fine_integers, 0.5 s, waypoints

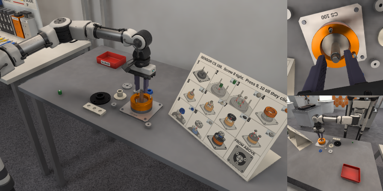R 671 -404 110, -1 0 -100, -1 100 0, 31. Base. Camera -76 -909 693, 69 46 -57, 55 -83 0
67111,-40372,10990,114,-31356,-73,3077,0,0,0

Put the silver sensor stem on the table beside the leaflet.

67162,-40313,8646,86,-31386,-27,3076,-14,7,-3
